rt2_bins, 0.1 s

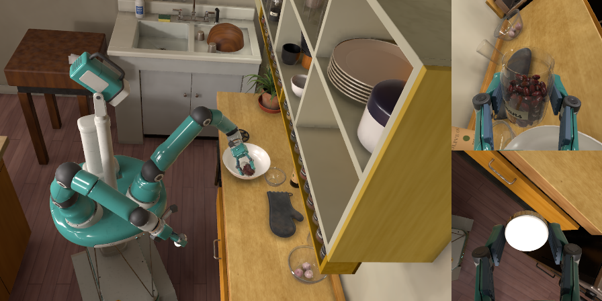R 456 163 186, 15 61 -78, 91 23 35, 54. L 195 627 152, 95 -9 -29, -26 -72 -64, 53. Camera 1314 -213 1585, -61 39 -69, 45 89 10

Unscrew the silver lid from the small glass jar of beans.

0 128 128 128 128 128 128 135 115 146 128 132 128 132 138
